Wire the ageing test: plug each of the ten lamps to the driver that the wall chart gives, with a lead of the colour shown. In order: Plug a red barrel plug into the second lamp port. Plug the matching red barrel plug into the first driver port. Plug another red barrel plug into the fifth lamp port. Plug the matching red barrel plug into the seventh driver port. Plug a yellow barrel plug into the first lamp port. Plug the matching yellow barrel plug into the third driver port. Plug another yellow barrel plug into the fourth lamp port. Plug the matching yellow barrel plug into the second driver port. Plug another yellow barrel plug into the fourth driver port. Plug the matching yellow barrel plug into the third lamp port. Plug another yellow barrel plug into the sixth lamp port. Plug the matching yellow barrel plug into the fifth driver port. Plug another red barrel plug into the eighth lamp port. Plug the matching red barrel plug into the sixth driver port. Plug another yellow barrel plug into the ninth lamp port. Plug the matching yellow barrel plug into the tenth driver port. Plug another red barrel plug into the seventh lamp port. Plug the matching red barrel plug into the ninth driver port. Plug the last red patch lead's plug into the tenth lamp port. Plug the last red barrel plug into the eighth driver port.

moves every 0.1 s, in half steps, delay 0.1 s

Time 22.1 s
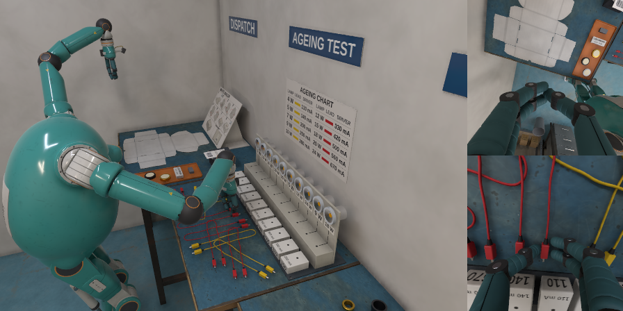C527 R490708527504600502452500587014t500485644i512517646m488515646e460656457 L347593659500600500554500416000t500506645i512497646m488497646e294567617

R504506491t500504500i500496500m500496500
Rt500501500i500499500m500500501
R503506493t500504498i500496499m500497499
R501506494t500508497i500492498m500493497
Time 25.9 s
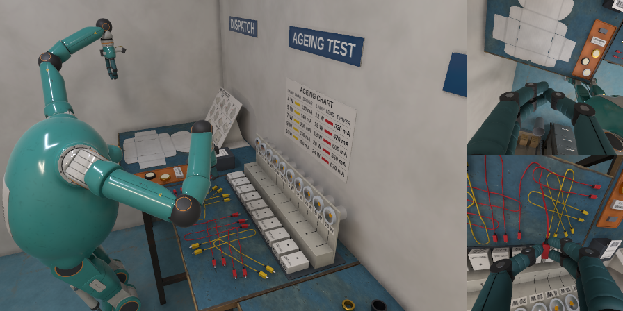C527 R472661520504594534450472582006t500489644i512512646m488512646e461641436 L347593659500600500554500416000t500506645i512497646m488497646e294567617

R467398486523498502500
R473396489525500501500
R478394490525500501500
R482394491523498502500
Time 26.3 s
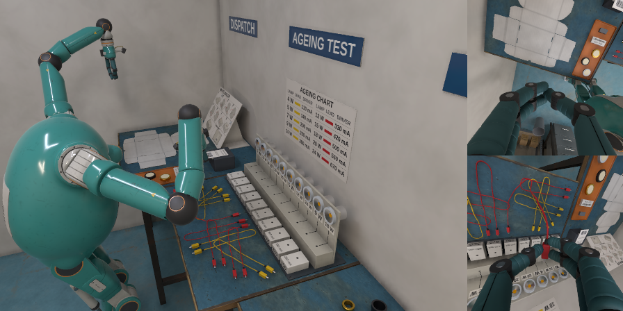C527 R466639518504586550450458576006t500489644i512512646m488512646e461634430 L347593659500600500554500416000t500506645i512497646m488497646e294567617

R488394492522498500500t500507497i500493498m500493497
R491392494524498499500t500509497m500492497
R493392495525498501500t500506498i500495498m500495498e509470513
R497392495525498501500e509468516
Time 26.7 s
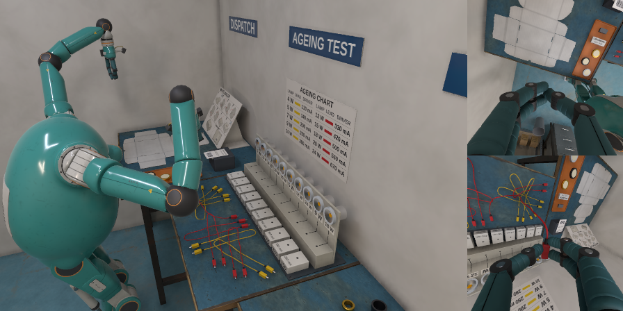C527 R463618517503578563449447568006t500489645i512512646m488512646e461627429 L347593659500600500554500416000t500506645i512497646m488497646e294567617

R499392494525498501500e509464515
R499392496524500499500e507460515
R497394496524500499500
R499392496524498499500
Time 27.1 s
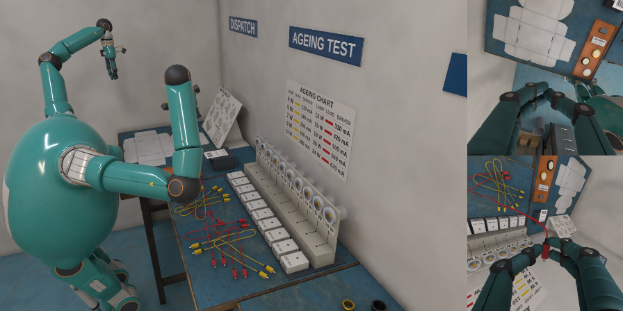C527 R463591516503563577449434556007t500488645i512512646m488512646e463619433 L347593659500600500554500416000t500506645i512497646m488497646e294567617

R502394498525498501500
R500394500524500499500
R500402498520500500500
R500412498516500501500
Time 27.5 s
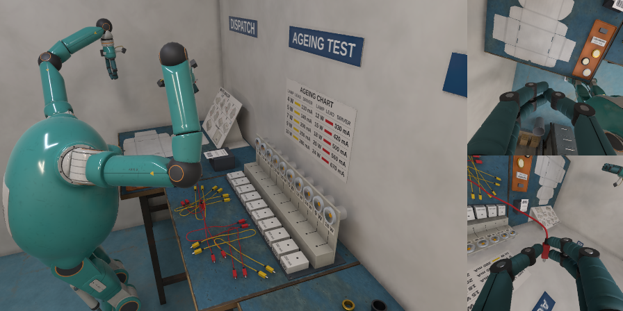C527 R463570516502551586449427544006t500488645i512512646m488512646e464609437 L347593659500600500554500416000t500506645i512497646m488497646e294567617

R500426498512500500500
R502442500508500498500i500494498m500494498
R502456500
R500466500
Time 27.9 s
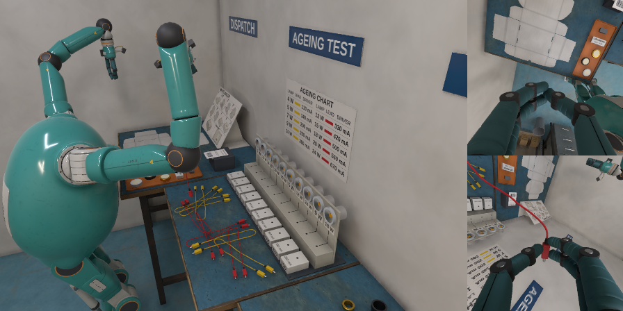C527 R463552516502543590448423537006t500488645i512512646m488512646e464600441 L347593659500600500554500416000t500506645i512497646m488497646e294567617

R500476500
R500486500
hold
hold
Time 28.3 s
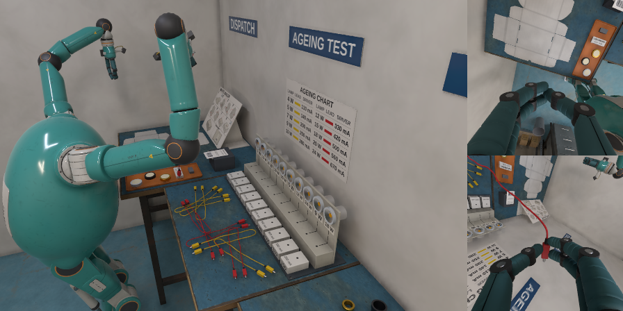C527 R463548516502543590448423537006t500488645i512512646m488512646e464595443 L347593659500600500554500416000t500506645i512497646m488497646e294567617

R500500500
hold
hold
hold
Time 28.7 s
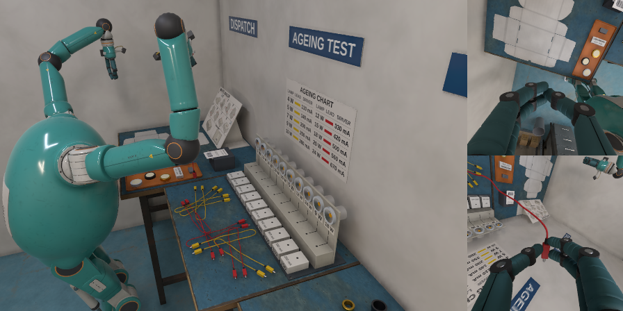C527 R463548516502542590448423537006t500488645i512512646m488512646e464595443 L347593659500600500554500416000t500506645i512497646m488497646e294567617

hold
hold
hold
hold
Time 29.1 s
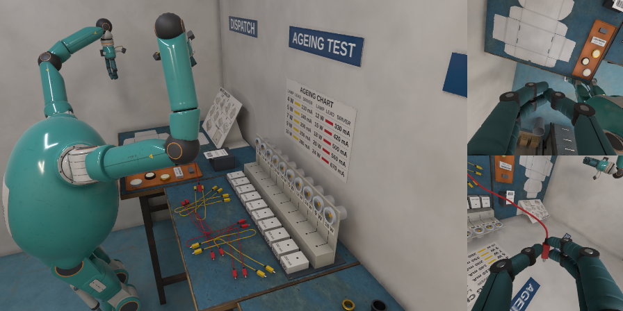C527 R463548516502542591448423537006t500488645i512512646m488512646e464595443 L347593659500600500554500416000t500506645i512497646m488497646e294567617

hold
hold
hold
hold
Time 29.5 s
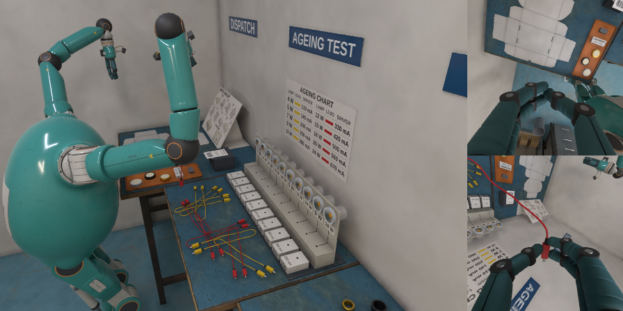C527 R463548516502542591448423537006t500488645i512512646m488512646e464595443 L347593659500600500554500416000t500506645i512497646m488497646e294567617

hold
hold
hold
hold
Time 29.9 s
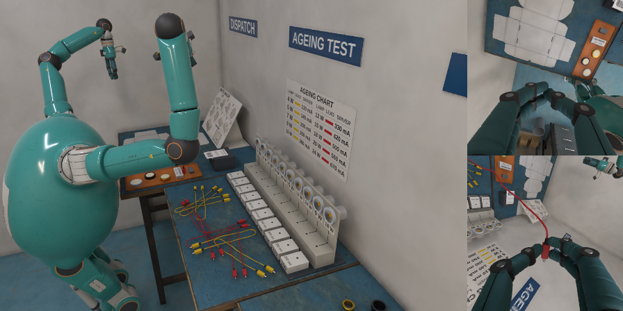C527 R463548516502542591448423537006t500488645i512512646m488512646e464595443 L347593659500600500554500416000t500506645i512497646m488497646e294567617

hold
hold
hold
hold
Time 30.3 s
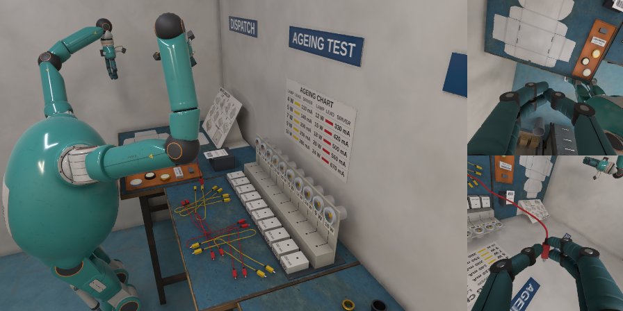C527 R463548516502542591448423537006t500488645i512512646m488512646e464595443 L347593659500600500554500416000t500506645i512497646m488497646e294567617

hold
hold
hold
hold
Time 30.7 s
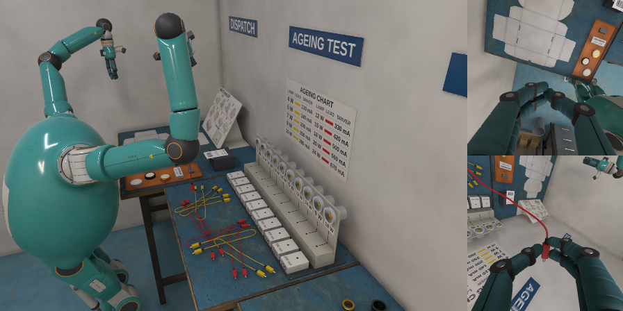C527 R463548516502542591448423537006t500488645i512512646m488512646e464595443 L347593659500600500554500416000t500506645i512497646m488497646e294567617

hold
hold
hold
hold
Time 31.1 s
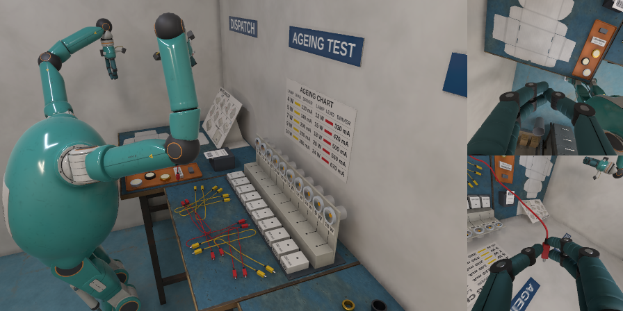C527 R463548516502542591448423537006t500488645i512512646m488512646e464595443 L347593659500600500554500416000t500506645i512497646m488497646e294567617

hold
hold
hold
hold
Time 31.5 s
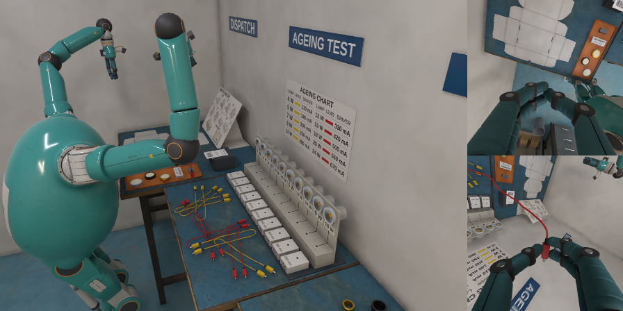C527 R463548516502542591448423537006t500488645i512512646m488512646e464595443 L347593659500600500554500416000t500506645i512497646m488497646e294567617

hold
hold
hold
hold
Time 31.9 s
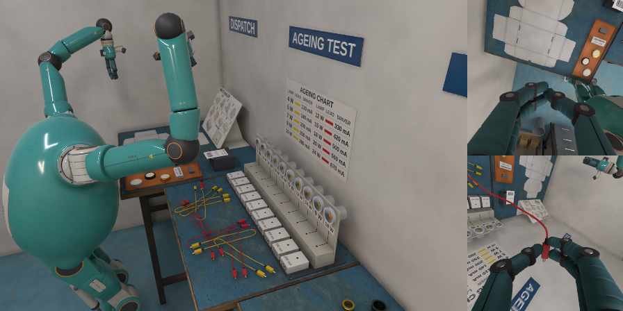C527 R463548516502542591448423537006t500488645i512512646m488512646e464595443 L347593659500600500554500416000t500506645i512497646m488497646e294567617

hold
hold
hold
hold
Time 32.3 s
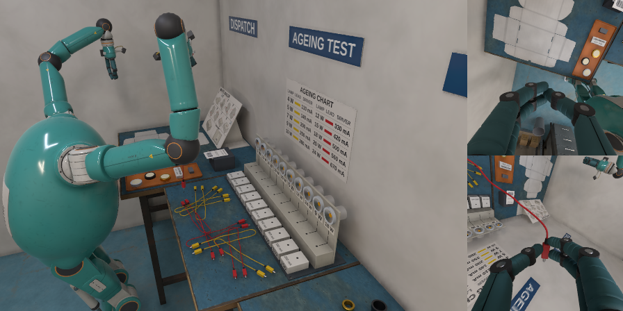C527 R463548516502542591448423537006t500488645i512512646m488512646e464595443 L347593659500600500554500416000t500506645i512497646m488497646e294567617

hold
hold
hold
hold
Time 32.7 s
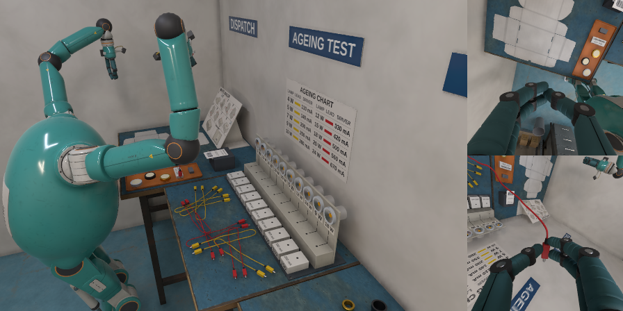C527 R463548516502542591448423537006t500488645i512512646m488512646e464595443 L347593659500600500554500416000t500506645i512497646m488497646e294567617

hold
hold
hold
hold
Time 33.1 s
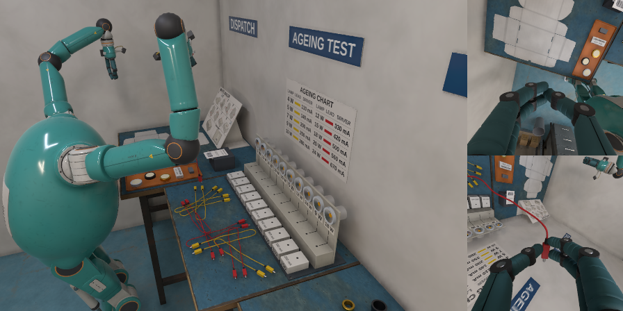C527 R463548516502542591448423537006t500488645i512512646m488512646e464595443 L347593659500600500554500416000t500506645i512497646m488497646e294567617

hold
hold
hold
hold
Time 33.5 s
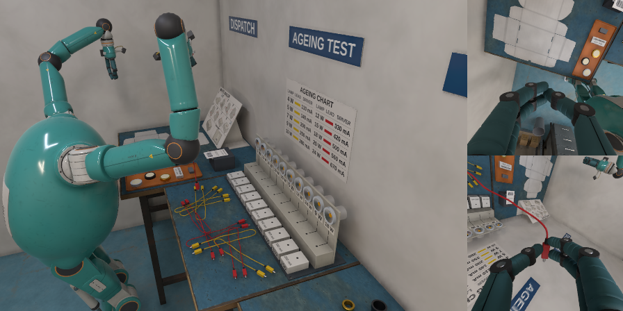C527 R463548516502542591448423537006t500488645i512512646m488512646e464595443 L347593659500600500554500416000t500506645i512497646m488497646e294567617

hold
hold
hold
hold
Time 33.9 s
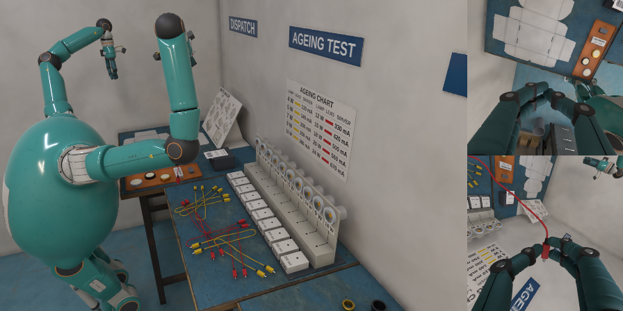C527 R463548516502542591448423537006t500488645i512512646m488512646e464595443 L347593659500600500554500416000t500506645i512497646m488497646e294567617

hold
hold
hold
hold
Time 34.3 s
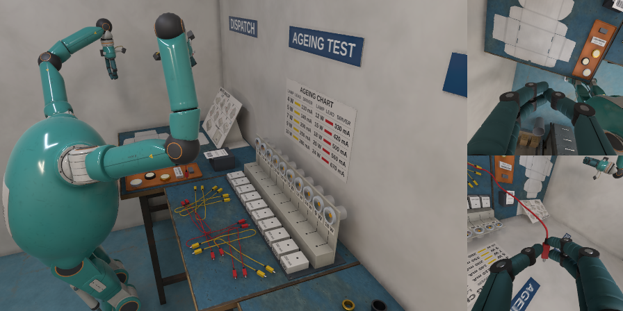C527 R463548516502542591448423537006t500488645i512512646m488512646e464595443 L347593659500600500554500416000t500506645i512497646m488497646e294567617

hold
hold
hold
hold
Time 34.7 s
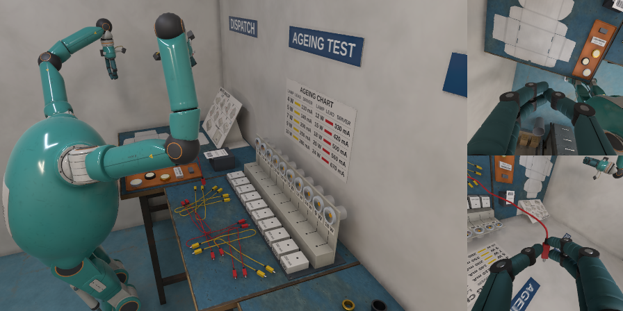C527 R463548516502542591448423537006t500488645i512512646m488512646e464595443 L347593659500600500554500416000t500506645i512497646m488497646e294567617

hold
hold
hold
hold
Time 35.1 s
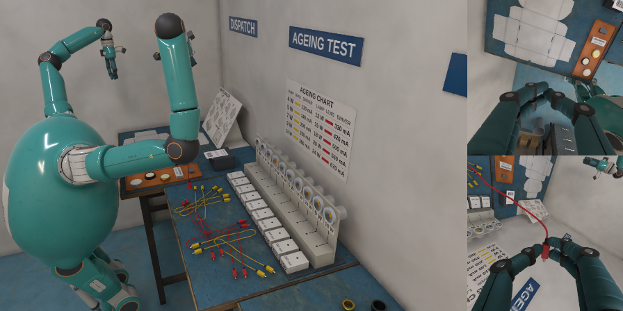C527 R463548516502542591448423537006t500488645i512512646m488512646e464595443 L347593659500600500554500416000t500506645i512497646m488497646e294567617

hold
hold
hold
hold
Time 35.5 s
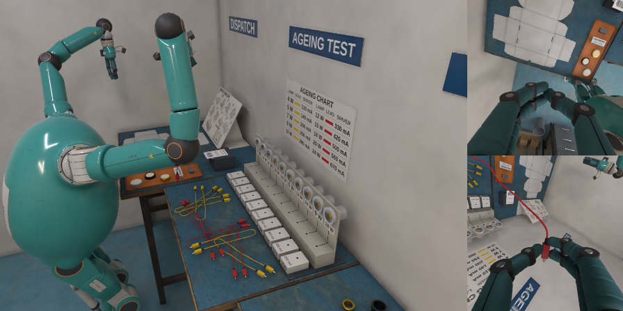C527 R463548516502542591448423537006t500488645i512512646m488512646e464595443 L347593659500600500554500416000t500506645i512497646m488497646e294567617

hold
hold
hold
hold
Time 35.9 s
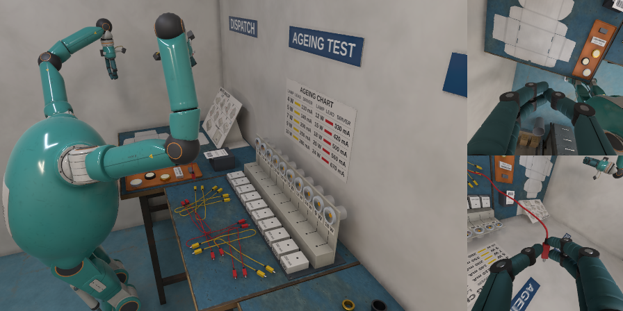C527 R463548516502542591448423537006t500488645i512512646m488512646e464595443 L347593659500600500554500416000t500506645i512497646m488497646e294567617

hold
hold
hold
hold
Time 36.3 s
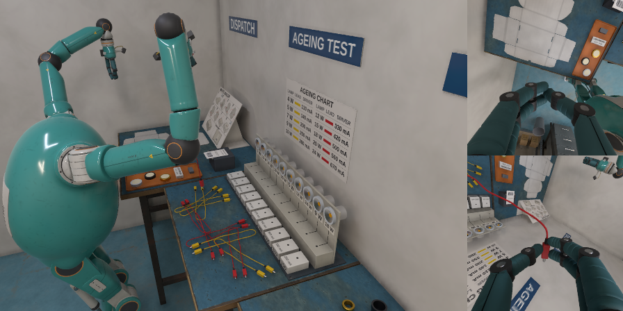C527 R463548516502542591448423537006t500488645i512512646m488512646e464595443 L347593659500600500554500416000t500506645i512497646m488497646e294567617

hold
hold
hold
hold
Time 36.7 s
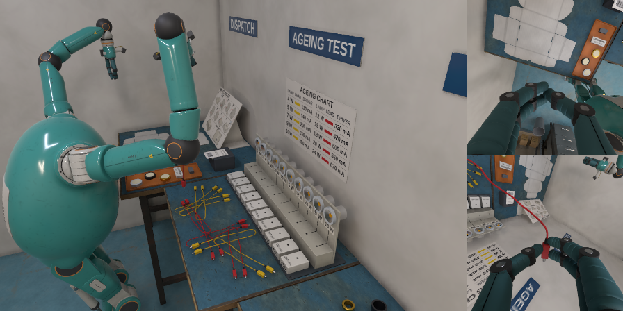C527 R463548516502542591448423537006t500488645i512512646m488512646e464595443 L347593659500600500554500416000t500506645i512497646m488497646e294567617

hold
hold
hold
hold
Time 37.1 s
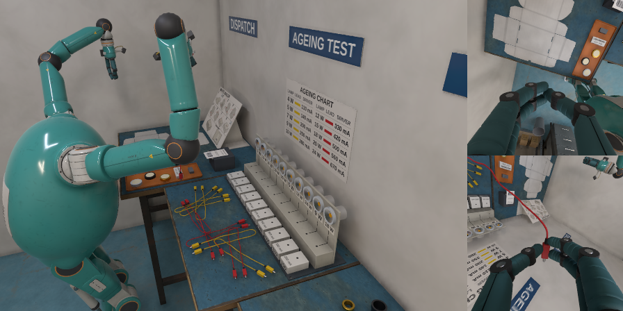C527 R463548516502542591448423537006t500488645i512512646m488512646e464595443 L347593659500600500554500416000t500506645i512497646m488497646e294567617

hold
hold
hold
hold
